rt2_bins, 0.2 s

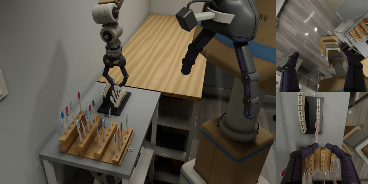R 253 -447 175, -9 -5 -100, -70 71 3, 19, tips 0 -18 146, 0 17 146. L 369 178 536, 0 0 -100, 0 -100 0, 126, tips 0 75 146, 0 -74 147. Base. Camera 672 441 770, -43 -72 -54, -87 50 2

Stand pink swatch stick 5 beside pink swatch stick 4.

0 143 162 126 132 124 128 217 128 128 128 128 128 128 128 128 128 128 128 128 0 128 128 128 128 128 128 128 128 128
